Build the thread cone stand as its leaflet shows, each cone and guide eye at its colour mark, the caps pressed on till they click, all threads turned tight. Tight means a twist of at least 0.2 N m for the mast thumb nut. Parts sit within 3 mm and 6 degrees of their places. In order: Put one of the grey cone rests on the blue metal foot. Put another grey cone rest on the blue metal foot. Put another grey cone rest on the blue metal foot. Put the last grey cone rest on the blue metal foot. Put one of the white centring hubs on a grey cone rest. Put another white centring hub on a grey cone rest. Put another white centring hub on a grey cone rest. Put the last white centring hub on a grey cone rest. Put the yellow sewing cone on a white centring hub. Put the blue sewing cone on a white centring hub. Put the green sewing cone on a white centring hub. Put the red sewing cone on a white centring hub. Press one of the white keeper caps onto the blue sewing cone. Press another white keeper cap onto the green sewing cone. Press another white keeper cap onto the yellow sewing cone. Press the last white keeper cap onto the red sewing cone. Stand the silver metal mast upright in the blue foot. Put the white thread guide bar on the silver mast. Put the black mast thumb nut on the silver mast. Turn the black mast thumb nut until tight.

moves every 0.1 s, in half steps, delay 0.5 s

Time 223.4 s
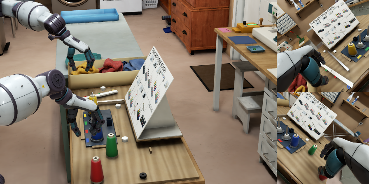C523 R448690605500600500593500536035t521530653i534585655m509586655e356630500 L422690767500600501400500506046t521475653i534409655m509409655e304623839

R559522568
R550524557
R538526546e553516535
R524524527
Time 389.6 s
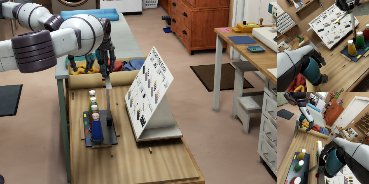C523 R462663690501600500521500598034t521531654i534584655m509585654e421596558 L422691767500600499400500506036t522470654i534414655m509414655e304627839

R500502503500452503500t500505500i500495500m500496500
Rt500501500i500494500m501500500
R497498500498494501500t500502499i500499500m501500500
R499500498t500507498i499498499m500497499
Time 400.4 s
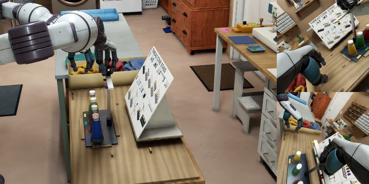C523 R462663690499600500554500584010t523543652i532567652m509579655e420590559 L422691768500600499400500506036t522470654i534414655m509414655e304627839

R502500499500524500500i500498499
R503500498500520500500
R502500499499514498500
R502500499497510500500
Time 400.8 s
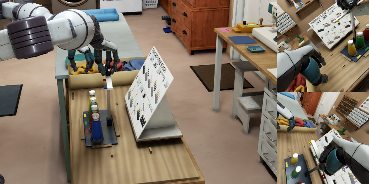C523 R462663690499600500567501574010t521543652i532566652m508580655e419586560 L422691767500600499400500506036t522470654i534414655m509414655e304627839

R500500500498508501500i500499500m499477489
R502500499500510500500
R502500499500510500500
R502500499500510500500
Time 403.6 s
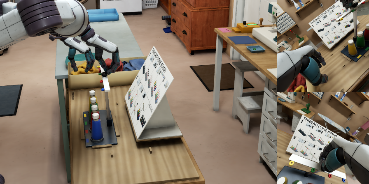C523 R463663691499600500600501495000t526556650i533568654m510566652e423574581 L422691768500600499400500506036t522470654i534414655m509414655e304627839

R494506492498518501500t499514494i497487495m498492497
R493506491498534501500t499511496i497489496m499494498e504488538
R491506492498556501500t498508497i498489497e507484561
R491508495498576501500t498507497i498490497m499495498e512488580
R491508495497590502500t497507497e516498592
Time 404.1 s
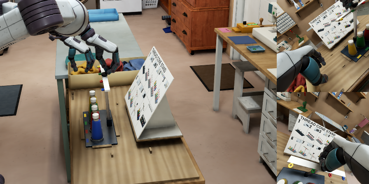C523 R463663691500600500600500492000t526556650i534568654m510566652e423574582 L422691768500600499400500506036t522470654i534414655m509414655e304627839

R489510496496598501500t498506498i498491497e515504595
R490508497496600501500i498492497m500495498e516512589
R490508500496596501500t500506498i498493497m500495499e515518577
R490506503497578502500t500506498e512518557
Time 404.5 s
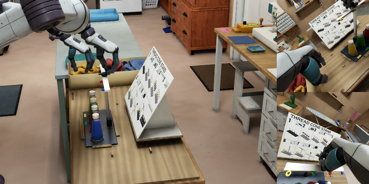C523 R464662690500600501595500468000t526556650i534568655m509567653e424572589 L422691768500600499400500506036t522470654i534414655m509414655e304627839

R488508504497544502500t500505498
hold
hold
Ri499494498
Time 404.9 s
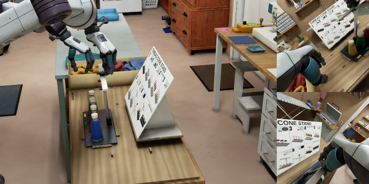C523 R463663689500600501553501415000t523555651i534566655m509568653e427572606 L422691767499600500400499506036t522470654i534414655m509414655e304627839

R498498501500500500500t499498501i500497499m499499500
Rt499496501i500499500m499500500
Rm500499500
Rm500498499
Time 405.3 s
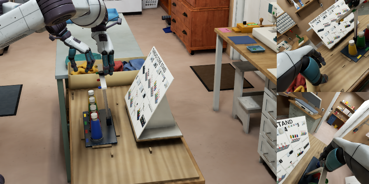C523 R463663689500600499520499402000t523554651i533566654m509567653e428574614 L422691767499600499400499506036t522470654i534414655m509414655e304627839

R490500500i499498499
Rt500503499i499497499m499496498
Rt501508497i499495498m499494497
R497498500500500500500t501510497i499495498m499493497
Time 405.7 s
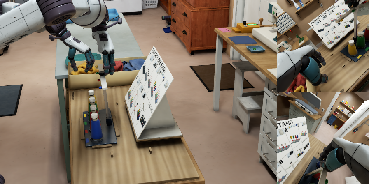C523 R464662689500600499520499402000t522552652i534566654m509569655e428574614 L422691768500600499400500506036t522470654i534414655m509414655e304627839

R498498501
hold
hold
Rt499506497
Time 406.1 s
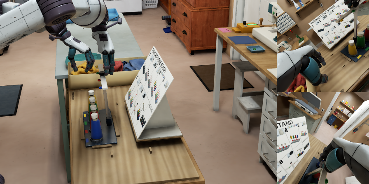C523 R464662689500600499520499402000t522550652i533565654m510569655e428574614 L422691768500600499400500506036t522470654i534414655m509414655e304627839

Ri499495498
Rt498501498i500499499m500500499
Rt498488501i502512502m500511501
Rt497475502i502518502m500516501
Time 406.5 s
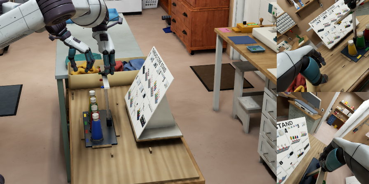C523 R465662688501600499519499402000t523553651i534565654m509566654e428574614 L422691768500600499400500506036t522470654i534414655m509414655e304627839

Rt497473502i501518501m500519501
Rt496475501i499516499m500515500
Rt496480501m500509500
Rt497488500i499505499
Rt500500501
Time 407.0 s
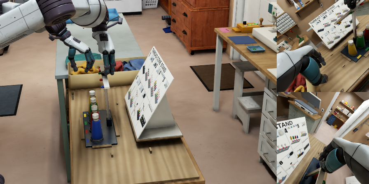C523 R465662688501600499519499402001t524550651i535571655m509571654e428574614 L422691768500600499400500506036t522470654i534414655m509414655e304627839

R497494500t501506500
R494486499t501508500
R493478501t501505500
R491478502
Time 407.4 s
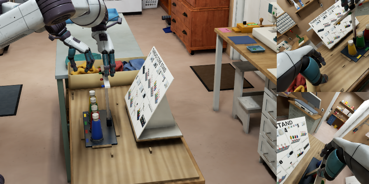C523 R464662689500600499520499402048t521521653i534589655m509589654e428574614 L422691768500600499400500506036t522470654i534414655m509414655e304627839

R490480503
R488484504
R492490503501488502500e492484496
R497496502501472502500e480464498
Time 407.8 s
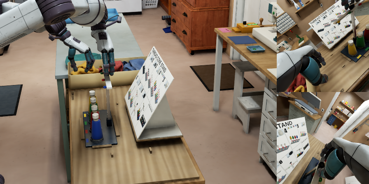C523 R463660689500600499520499402044t521525653i534590654m509589654e428573614 L422691768500600499400500506036t522470654i534414655m509414655e304627839

R500498500500450500500e476458483
R499498498500430500500
R499498498500416500500
R500502497501406502500
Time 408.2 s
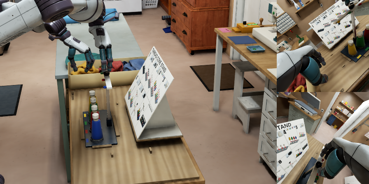C523 R461656689500600499521499402043t521526653i534590654m509589654e427571613 L422691768500600499400500506036t522470654i534414655m509414655e304627839

R500500497503398500500
R500500497503396500500
R499498498503398500500e486532381
R497500500504398502500e482538382
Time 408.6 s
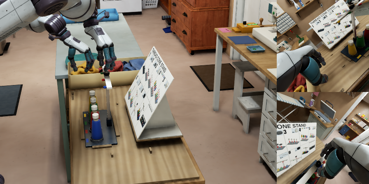C523 R461656690500600499558499418043t521526653i534590654m509589654e423565609 L422691768500600499400500506036t522470654i534414655m509414655e304627839

R499500498504402502500
R500500497506408501500e485554400
R502500499506414501500
R502498499504420502500e491548436
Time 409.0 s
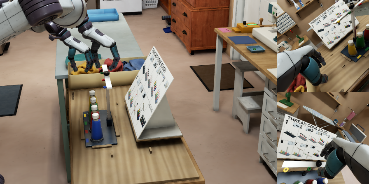C523 R461656690500600498598500478043t521526653i534590654m509589654e422568589 L422691767500600499400500506036t522470654i534414655m509414655e304627839

R502500499504426502500
R503498500504434502500
R503500500504444502500e504542476
R503500500504464502500
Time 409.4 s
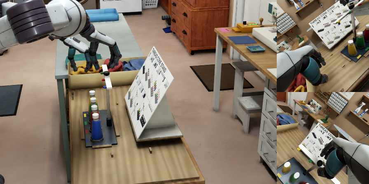C523 R460656689500600498589501546043t521526653i534590654m509589654e419576568 L422691767500600499400500506036t522470654i534414655m509414655e304627839

R502500499502484503500
R500502500
hold
hold
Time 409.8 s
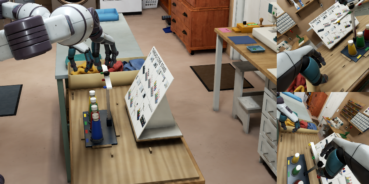C523 R460656690501600498554501584043t521526653i534590654m509589654e418586558 L422691768500600499400500506036t522470654i534414655m509414655e304627839

hold
hold
hold
hold
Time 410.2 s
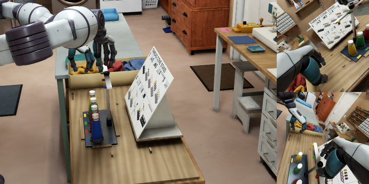C523 R461656690500600499544501590043t521526653i534590654m509589654e419589557 L422691768500600499400500506036t522470654i534414655m509414655e304627839

R500500497
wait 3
R503508500t500502500i500498500m500498500
R506514501t500501500i499500500m500500501
R506522501t500505499i499498500m500498500
R503526500t500502500i500498500m500498500
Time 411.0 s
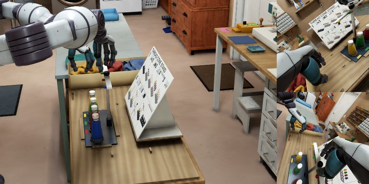C523 R461656689500600500544501590043t521526653i534590654m509589654e419590556 L422691768500600499400500506036t522470654i534414655m509414655e304627839

R500526500t500502500i500499500
R500520500500500497500t501506499i500497500m500496499e501502502
R500512500t500500501i500499500m500499500e498494501
R500504500t500503500i500499500m500498500e499498498
Rt499497501m500501501
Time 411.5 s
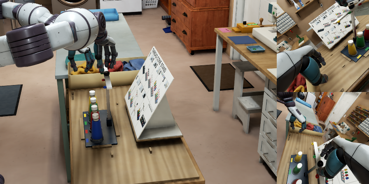C523 R462659689499600500544501590040t521528653i533589654m509589655e419591557 L422691768500600499400500506036t522470654i534414655m509414655e304627839

hold
Rt500498500
Rt500504500i500498500m500496500
Rt500506500i500496501m500494500
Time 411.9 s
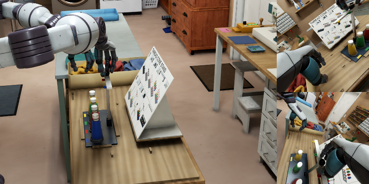C523 R462663689501600500544500590032t522533652i533586654m509585654e420592557 L422691768500600499400500506036t522470654i534414655m509414655e304627839

hold
Rt500505500i500495500m500494500
Rt500504500i500493500m500494500
Rt500504500i500493500m500494500
Rt500499500i500494500m500499500
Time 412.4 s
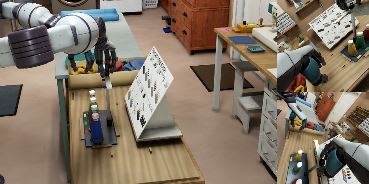C523 R462663689501600500544500590034t521531653i533586654m509585655e420592557 L422691768500600499400500506036t522470654i534414655m509414655e304627839

Rt500503499i500498499m500498499
Rt501509498i500497499m500496498
Rt501512497i499497498m500495498
hold
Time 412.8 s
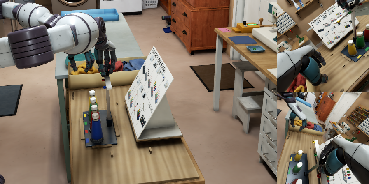C523 R462663689501600500544500590021t522537653i533580655m509578655e420592557 L422691768500600499400500506036t522470654i534414655m509414655e304627839

Ri499495498m499494498
hold
hold
hold
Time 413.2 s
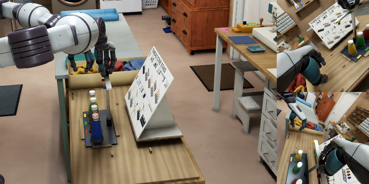C523 R462663689501600500544500590019t522537653i534577655m509576655e420592557 L422691768500600499400500506036t522470654i534414655m509414655e304627839

hold
Rt501515496i499492498m500492497
R500500500500502500500t502523493i498489497m500489495
R500500500500510500500i498489497
